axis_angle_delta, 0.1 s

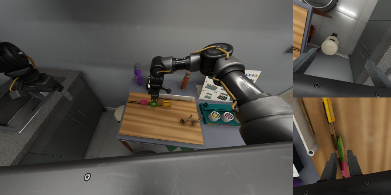R 518 -92 116, 0 0 -100, -99 17 0, 23. L 415 394 337, 0 0 -100, 4 100 0, 110. Base. Camera 122 -6 714, 57 -4 -82, -8 -100 0

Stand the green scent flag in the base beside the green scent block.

right position: 0.1 0.0 -0.6
left position: 0.0 0.0 0.0
